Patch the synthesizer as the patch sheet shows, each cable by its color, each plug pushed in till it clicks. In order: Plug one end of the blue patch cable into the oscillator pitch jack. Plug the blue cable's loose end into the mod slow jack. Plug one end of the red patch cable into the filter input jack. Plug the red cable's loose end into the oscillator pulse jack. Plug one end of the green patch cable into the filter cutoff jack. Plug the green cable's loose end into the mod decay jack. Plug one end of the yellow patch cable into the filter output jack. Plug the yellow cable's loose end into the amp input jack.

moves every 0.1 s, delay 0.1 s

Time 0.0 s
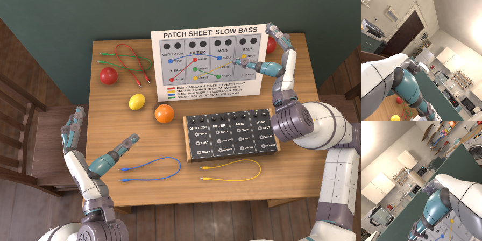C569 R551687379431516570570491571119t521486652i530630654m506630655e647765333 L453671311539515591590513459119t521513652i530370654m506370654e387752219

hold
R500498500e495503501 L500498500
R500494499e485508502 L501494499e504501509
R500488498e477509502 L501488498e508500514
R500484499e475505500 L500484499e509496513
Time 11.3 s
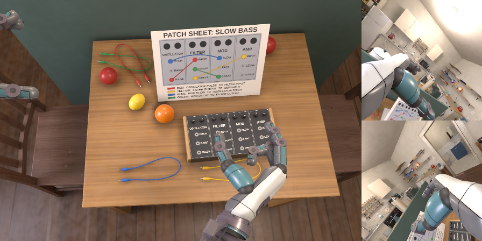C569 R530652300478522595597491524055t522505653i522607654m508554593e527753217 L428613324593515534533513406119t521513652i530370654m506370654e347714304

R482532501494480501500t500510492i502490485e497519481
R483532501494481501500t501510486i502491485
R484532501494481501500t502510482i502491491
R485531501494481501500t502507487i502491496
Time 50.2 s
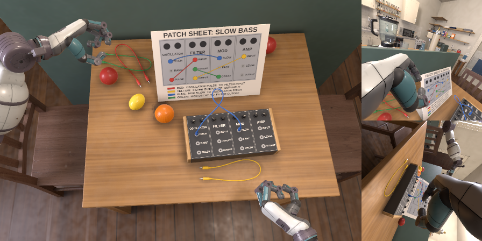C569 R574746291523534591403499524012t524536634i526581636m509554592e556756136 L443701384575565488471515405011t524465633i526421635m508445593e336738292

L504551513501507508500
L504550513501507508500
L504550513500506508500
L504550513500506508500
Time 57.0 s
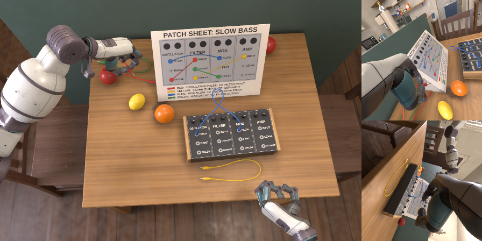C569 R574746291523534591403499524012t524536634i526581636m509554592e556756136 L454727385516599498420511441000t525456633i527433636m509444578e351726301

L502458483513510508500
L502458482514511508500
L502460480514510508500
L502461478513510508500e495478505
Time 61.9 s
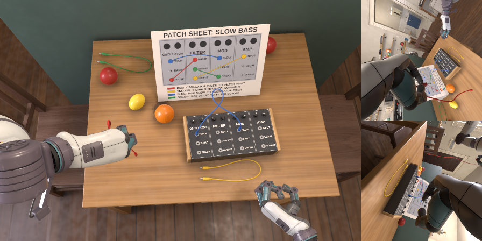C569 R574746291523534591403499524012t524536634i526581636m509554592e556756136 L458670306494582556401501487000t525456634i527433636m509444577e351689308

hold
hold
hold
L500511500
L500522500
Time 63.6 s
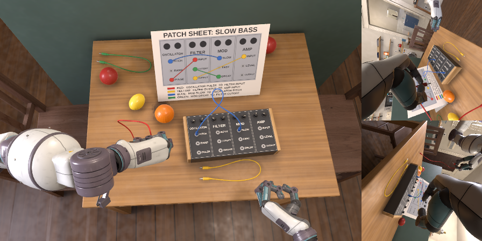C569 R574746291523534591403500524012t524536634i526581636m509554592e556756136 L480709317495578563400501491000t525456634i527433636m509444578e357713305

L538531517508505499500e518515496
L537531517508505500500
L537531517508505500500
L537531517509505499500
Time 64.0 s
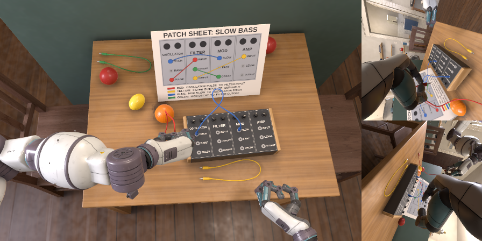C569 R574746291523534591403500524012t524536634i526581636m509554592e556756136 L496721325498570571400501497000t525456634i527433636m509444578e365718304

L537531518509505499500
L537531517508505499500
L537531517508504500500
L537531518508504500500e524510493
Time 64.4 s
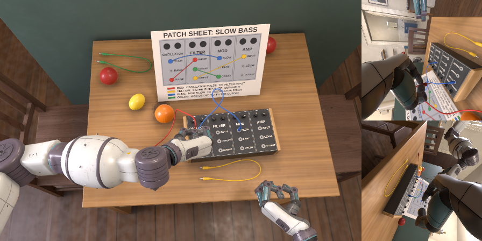C569 R574746291523534591403500524012t524536634i526581636m509554592e556756136 L512735333503562578400501503000t525456634i527433636m509444578e375725301

L537531517508504499500e524509493
L535531517507504499500
L529532514506504499500
L521532510505503500500
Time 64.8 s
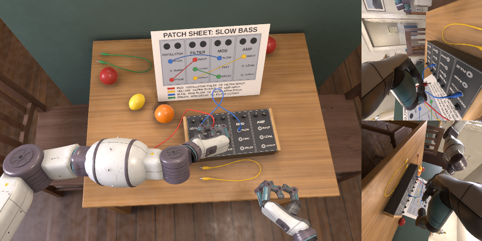C569 R574746291523534591403500524012t524536634i526581636m509554592e556756136 L528748340506553584400500508000t525456634i527433636m509444578e386729298

L511529505503502500500
L503524502
L500515500t502480488i504520486
Lt502483491i504517489m500500499
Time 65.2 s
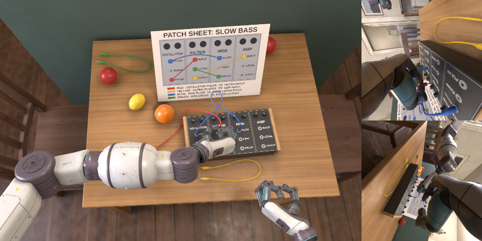C569 R574746291523534591403499524012t524536634i526581636m509554592e556756136 L534760343508550586401499510000t525456634i527433636m509444578e390735294

Lt501487494i503513492m500500498
Lt501490495i502511493
Lm500501500
Lm500500501
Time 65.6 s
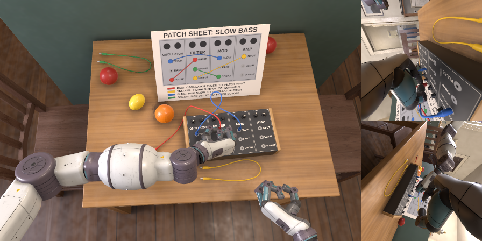C569 R574746291523534591403499524012t524536634i526581636m509554592e556756136 L534761343509550586401499511000t525456634i527433636m509444577e390736294

hold
hold
hold
hold
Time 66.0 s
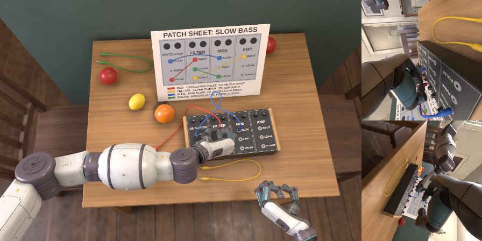C569 R574746291523534591403499524012t524536634i526581636m509554592e556756136 L534761343509550586401499511000t525456634i527433636m509444578e390736294

L501504502
L502507503
hold
hold
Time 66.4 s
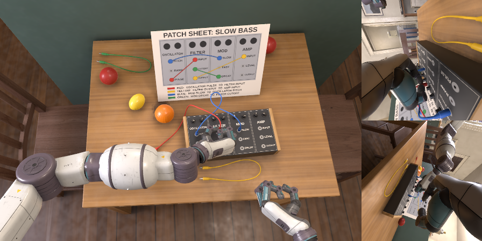C569 R574746291523534591403499524012t524536634i526581636m509554592e556756136 L534763344509550586401499511000t525456634i527433636m509444578e390736294

hold
hold
hold
L500501501
L500502501
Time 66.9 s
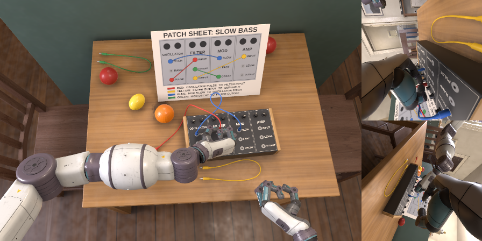C569 R574746291523534591403499524012t524536634i526581636m509554592e556756136 L534763344509550586401499511000t525456634i527433636m509444578e390737294

L500504500
L500504499
L499505499
L498505499
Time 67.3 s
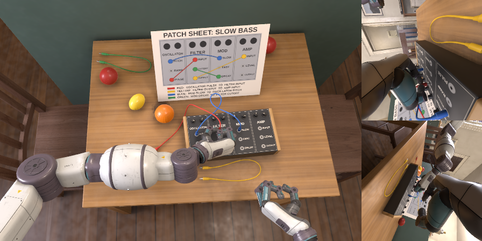C569 R574746291523534591403499524012t524536634i526581636m509554592e556756136 L534764344509550586401499511000t525456634i527433636m509444578e390737293

L497506499
L497508499t501487494i503513492m500500501e496502500
L497510500500500500500t501485492i503515490e496502500
L497511501t502483491i504517489
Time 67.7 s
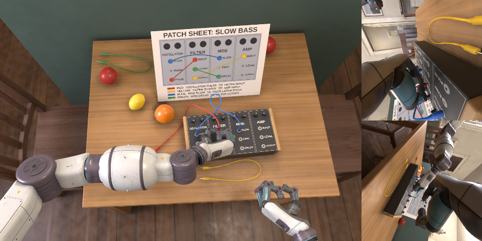C569 R574746291523534591403499524012t524536634i526581636m509554592e556756136 L534766343509549587401500511000t525456633i527432636m509444578e390738293

L497512501t503481490i505519487
L497512501t504480489i504522485
L497513501t505479488i505522484
L498512501
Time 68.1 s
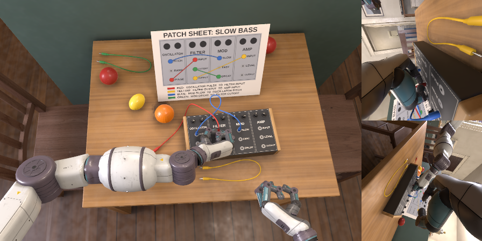C569 R574746291523534591403499524012t524536634i526581636m509554592e556756136 L533768343510549587401500511000t524455633i527432637m509444579e389739293

Lt504479488
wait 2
L498507501
L499504501
L499501501
L499498501
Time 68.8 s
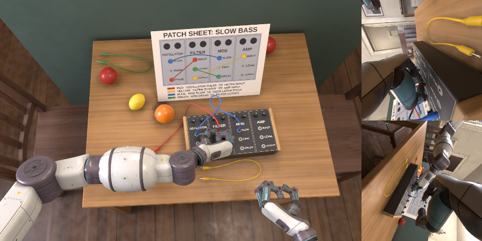C569 R574746291523534591403499524012t524536634i526581636m509554592e556756136 L533768343510549587401500511000t523455633i527432637m509444579e389740292

hold
L499498500
hold
hold
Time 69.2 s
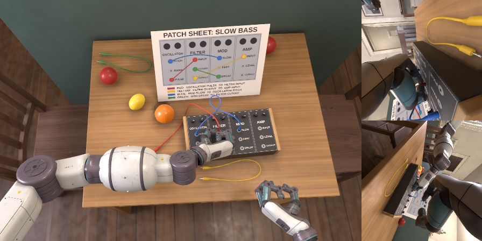C569 R574746291523534591403499524012t524536634i526581636m509554592e556756136 L533768343509549587401500511000t524455633i527432637m509444579e389739293

Lt502489494i503512493
L499499500t500500501i500501500
L499500500t499501500i499500500
Lt499501500i498499500
Lt499501499
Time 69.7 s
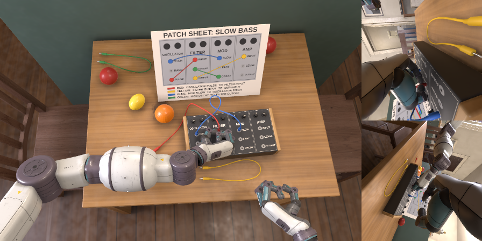C569 R574746291523534591403499524012t524536634i526581636m509554592e556756136 L533768343509549587401500511000t524456634i528431637m509444579e389739293

Lt500502499i500499499
Lt500506500i499495499m500500501
Lt500508500i498489498m500501506
Lt500508501i498488498m500500507
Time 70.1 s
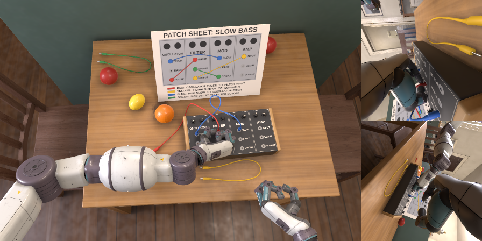C569 R574746291523534591403499524012t524536634i526581636m509554592e556756136 L533768343509549587401500511004t524460633i527427636m509444579e389739293

Lt500504500i499493499m500500507
Li500498500m500500507
Lt500499500m500501506
Li500501500m500501505
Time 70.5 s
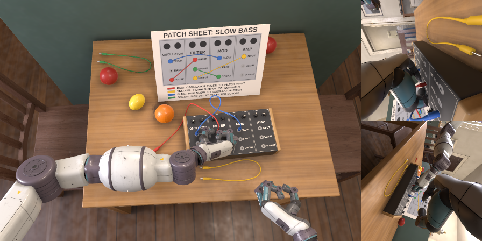C569 R574746291523534591403499524012t524536634i526581636m509554592e556756136 L533768343509549587401500511014t524466633i526418635m509445589e389739293

hold
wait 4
L500499496
L499496489
L498491483
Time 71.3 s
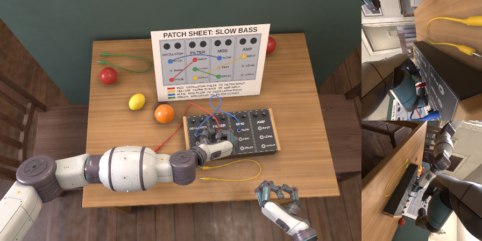C569 R574746291523534591403499524012t524536634i526581636m509554592e556756136 L533768343509549586401500511012t524465633i526419635m509445593e389739293

L497485479
L497477479e498493504
L498469481e500487507
L499466484e502486507
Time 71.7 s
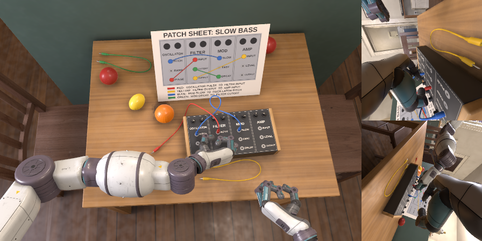C569 R574746291523534591403499524012t524536634i526581636m509554592e556756136 L532761334510549587401500511012t524465633i526419635m509445593e388739293

L499468486e503487506
L499477490
hold
hold
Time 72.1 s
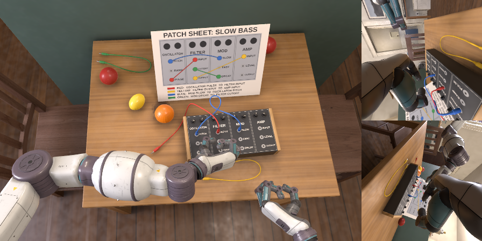C569 R574746291523534591403499524012t524536634i526581636m509554592e556756136 L532748328509549587401500511012t524465633i526419635m509445593e389733296

hold
L500500500
R492500503499500500500 L496492498
R478499508498501501500 L490478496500501500500
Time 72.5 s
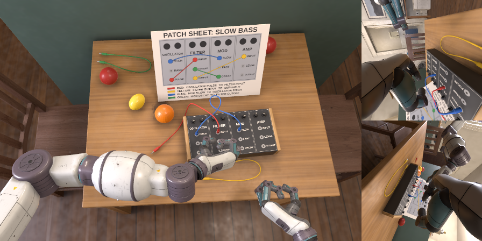C569 R574746291523534591403499524012t524536634i526581636m509554592e556756136 L532748328509549586401500511012t524465633i526419635m509445593e389733296

R466498513495502503500 L480469492499505500500
R458497516490503506500 L468467488498511501500
R456496517487504509500 L459471485497515502500e447475516
R457496517485505510500 L452479483496517502500e438474513
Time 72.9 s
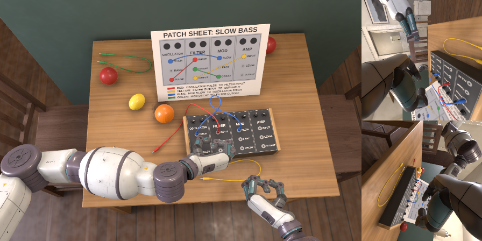C569 R562746296523543587404497527012t524536634i526581636m509554592e558754139 L524737324516550585402499519012t524465633i526419635m509445593e380728300

R460497517484504510500 L450488481496519502500
R461497516484504510500 L450495481496519503500
R463497516485504511500 L451500482495519503500
R464497516485505511500 L452505482495519502500
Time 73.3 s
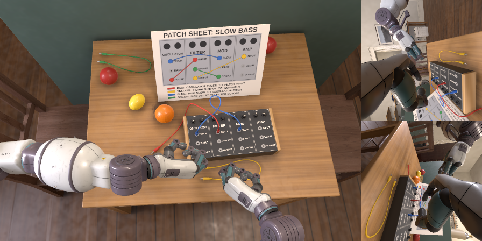C569 R544745302522564573407491535012t524536634i526581636m509554592e560750152 L504731316536554576410497544012t524465633i526419635m509445593e352718303

R465497516484505510500 L454513483495520502500
R465498516484504510500 L456521484495520503500
R465498515485504510500 L459529487496519503500
R466498515485505510500 L463536488496519502500
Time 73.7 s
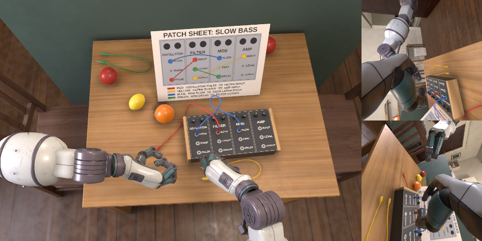C569 R528745308515582555411486544012t524536634i526581636m509554592e559748169 L485736307553559560426497568012t524465633i526419635m509445593e326709300

R467498515484505511500 L469540489495517502500
R467499516484504511500 L475542492496515502500
R467500516485504510500 L482539495497511501500e488516490
R467502516485505510500 L488533496e492512493
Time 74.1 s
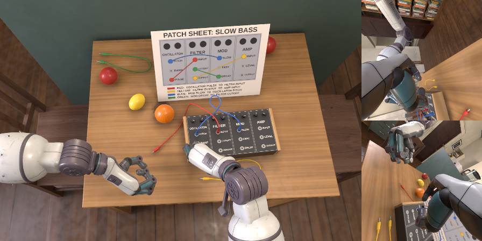C569 R513745314504594533417485554012t524536634i526581636m509554592e554747187 L472752301565563543445499584012t524465633i526419635m509445593e313710294

R467504515485505510500 L493522497
R468506515485505510500 L497510498500500501500
R468510515485505510500
R469515515485504510500
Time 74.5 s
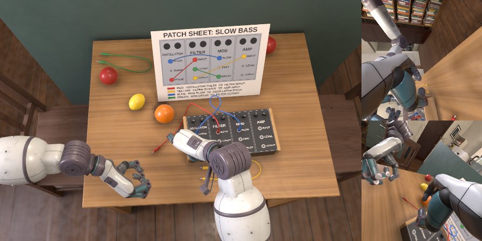C569 R498747319492599511423487563012t524536634i526581636m509554592e547746202 L468762300566564539449500586012t524465633i526419635m509445593e310714292

R471521514485504510500
R474527513485505509500
R479534510485505509500
R484540508485505510500
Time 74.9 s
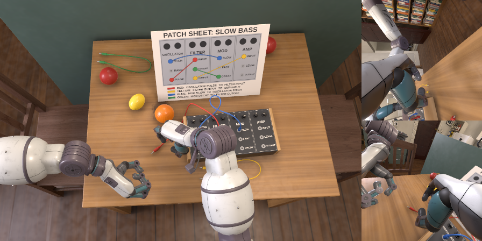C569 R485755324478597488430492570012t524536634i526581636m509554592e537747212 L468762300566564539449500586012t524465633i526419635m509445593e310714292

R488543507486505510500
R490542506488504508500
R492538505491503505500
R494532502
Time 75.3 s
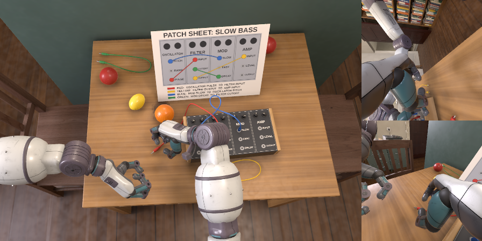C569 R478772327463588470435499576012t524536634i526581636m509554592e528753217 L468762300566564539449500586012t524465633i526419635m509445593e310714292

R497522500
R499509500501500500500
hold
hold
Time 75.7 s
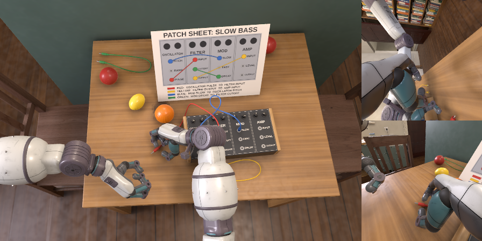C569 R477782327461586467436500577012t524536634i526581636m509554592e525756217 L468762300566564539449500586012t524465633i526419635m509445593e310714292

hold
R496508505
R493515509500501499500
R493518508e495500503
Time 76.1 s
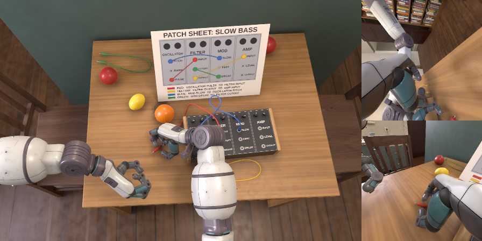C569 R476784329461586468436500577012t524536634i526581636m509554592e524756217 L468762300566564539449500586012t524465633i526419635m509445593e310714292

R497515504501501499500e498501499
R500509501
R500505499
hold
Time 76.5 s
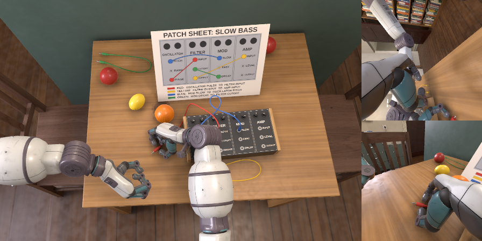C569 R474788330462587469437500577011t525536633i526581635m509554592e522756218 L468762300566564539449500586012t524465633i526419635m509445593e310713292

hold
Ri500498500
Rt499504500i500495500
hold
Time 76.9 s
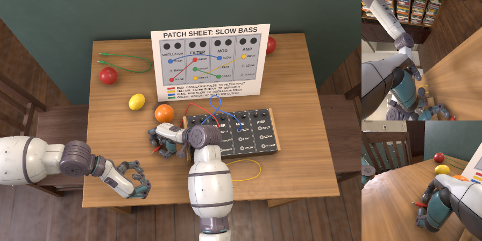C569 R474788330462587469437500577011t525536633i526580635m509554592e522756218 L468762300566564539449500586012t524465633i526419635m509445593e310713292

Ri500495501
Ri500496501
Rt499502501i500495501
Rt499503501i500495500
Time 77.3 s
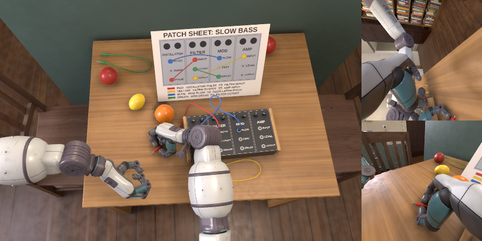C569 R474788330462587469437500577004t525539633i527574635m509554592e522756218 L468762300566564539449500586012t524465633i526419635m509445593e310713292

Rt499503501i500495500
Rt499504501i501495500
Rt499504500i501495500
Rt499500500i500499499
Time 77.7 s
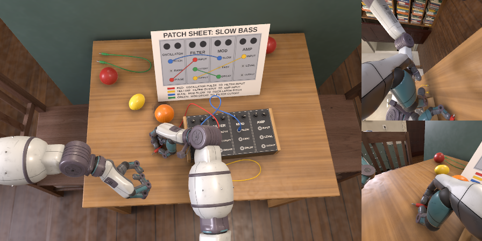C569 R475788330462587469437500578000t525542633i527568636m509554592e523756218 L468762300566564539449500586012t524465633i526419635m509445593e310713292

Rt499501499i500498498m500500499
Rt499503499i500497498m500499496
hold
Rt499504499m500500496
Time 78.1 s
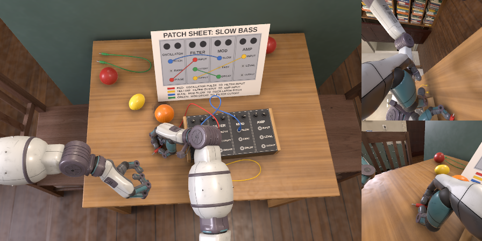C569 R474788330462587469437500577000t525542632i528567635m509554590e522756218 L468762300566564539449500586012t524465633i526419635m509445593e310713292

Rm500500496
Ri500497498m500500496
Rt500506499i501495498m500500496
R500499500t500513495i502489494
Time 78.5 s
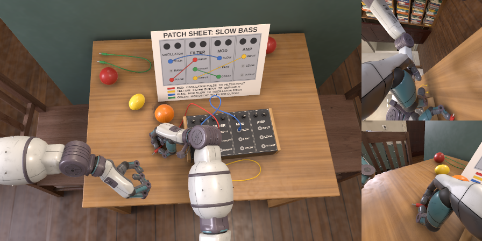C569 R474788330462587469437500577000t525542632i528567635m509554585e522756218 L468762300566564539449500586012t524465633i526419635m509445593e310713292

R500493500t502520491i504482489m500501497
R500486501t502520490i504482488m500501497
R500481500t502517492i504484490m500500497
R500480500t501512495i503487493m500500497
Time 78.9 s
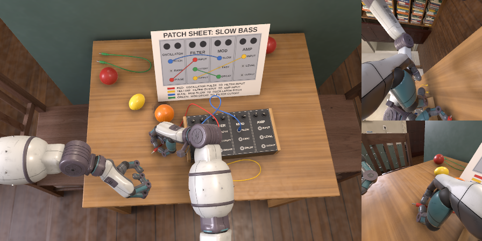C569 R474784330462587469437500578000t525544633i527567636m509555581e523755218 L468762300566564539449500586012t524465633i526419635m509445593e310713292

R501482500t501510495i502489494m500501497
R501489500t501510495
Rm500501500
hold
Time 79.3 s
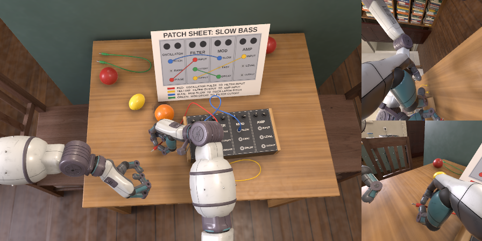C569 R475778330462587469437500578000t525543633i527567636m509556578e524753219 L468762300566564539449500586012t524465633i526419635m509445593e310713292

hold
R496486504
R494472508
R494462515500500500500t501512494i502488493
R497460521t501510495i502489494
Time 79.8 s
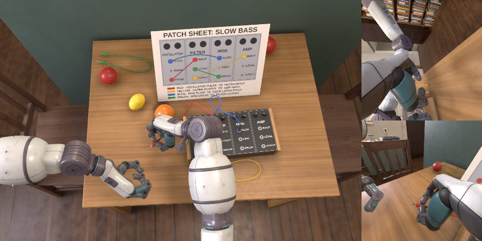C569 R473770333462587469437500577000t525543633i527567636m509556578e524751222 L468762300566564539449500586012t524465633i526419635m509445593e310713292

R501459528
R506462532
R509465535t501512494i502488493
R511467537t502514493i503486492
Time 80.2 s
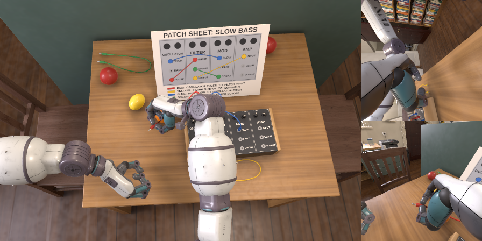C569 R474753345461586468437500577000t525543633i527567636m509556578e520738234 L468762300566564539449500586012t524465633i526419635m509445593e310713292

R511468537t502516492i503484490
R511469533t502518490i504483488
R513473514502500498500t502520489i504481487
R515476493503501496500t503522487i504479485e519495492 L500500500
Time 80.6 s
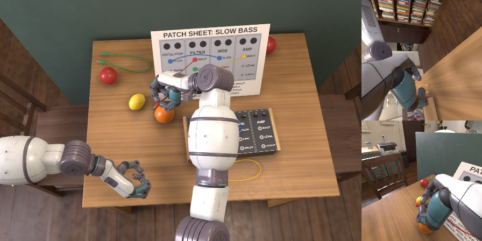C569 R479740359461586468436500577000t525543633i528567636m509556578e512717248 L468762300566564539449500586012t524465633i526419635m509445593e310713292

R519483482507501491500
R519488479510501487500t502520489i504481487
R517493478512501486500t503522487i505479485
R515496479512501486500
